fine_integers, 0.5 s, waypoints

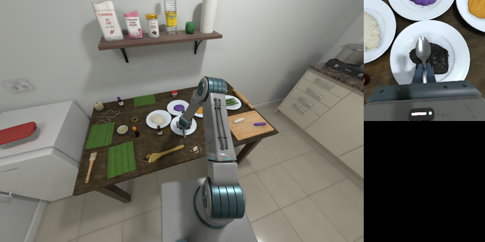R 638 54 40, 48 2 -88, 6 -100 1, 9. Base. Camera 1 142 839, 65 -8 -75, -13 -99 0
63780,5407,3959,-30351,-894,-7702,908,0,0,0

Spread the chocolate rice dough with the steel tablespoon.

63440,2974,3198,-30334,-889,-7729,30,-3,0,-2
